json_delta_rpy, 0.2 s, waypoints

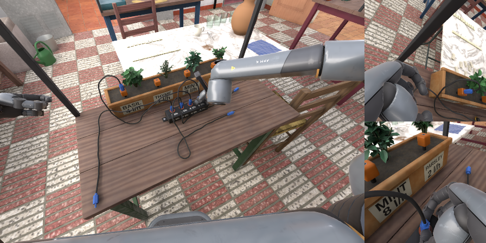R 604 -129 839, 32 50 -81, 65 -73 -20, 2, tips 16 31 107, 25 56 109, 6 45 63, -14 43 56. L 467 351 1007, 17 -91 -37, -71 -38 60, 13, tips 17 -26 108, 26 -67 108, 6 -44 75, -13 -40 66. Base. Camera 124 -6 1331, 59 -6 -80, -10 -100 0

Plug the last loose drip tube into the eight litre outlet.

{"right": {"position": {"x": 0.2, "y": -2.0, "z": 0.2}, "thumb": {"thumb_x": 0.0, "thumb_y": -1.0, "thumb_z": 0.0}, "middle": {"middle_x": 0.0, "middle_y": 0.0, "middle_z": -0.1}, "ring": {"ring_x": 0.1, "ring_y": -0.3, "ring_z": 0.3}}, "left": {"position": {"x": 0.0, "y": -0.9, "z": -0.3}, "thumb": {"thumb_x": -0.1, "thumb_y": -0.1, "thumb_z": 0.0}, "index": {"index_x": 0.4, "index_y": -0.8, "index_z": 0.1}, "middle": {"middle_x": 0.0, "middle_y": 0.2, "middle_z": 0.2}, "ring": {"ring_x": -0.3, "ring_y": 0.1, "ring_z": -0.1}}, "base": {"forward": -0.1, "left": 0.0, "turn_left": 0.0}}
